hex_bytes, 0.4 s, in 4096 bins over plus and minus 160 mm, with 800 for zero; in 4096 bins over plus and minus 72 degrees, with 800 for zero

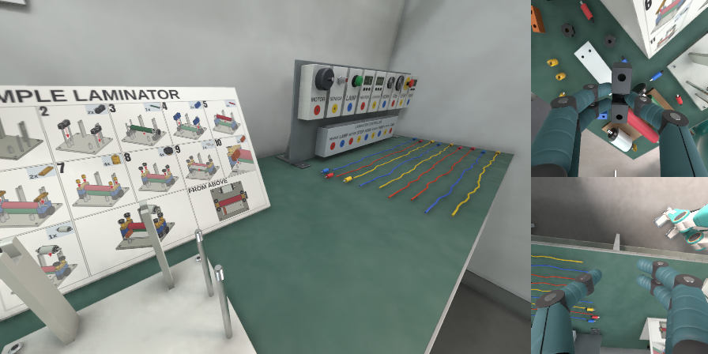R 380 34 184, -1 100 2, -70 0 -71, 45, tips 0 -32 146, 12 30 146, -12 30 146. L -421 88 111, -1 100 0, 98 1 -20, 14, tips 0 15 145, 12 -16 146, -12 -16 146. Base. Head 0 26. Camera 267, 0 44 90, 100 0 0

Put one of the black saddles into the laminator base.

800800800800800800A3C800800800800800800800800800921C5362D7FC7FB6BDFFF800800800800800800800800800800800800800800
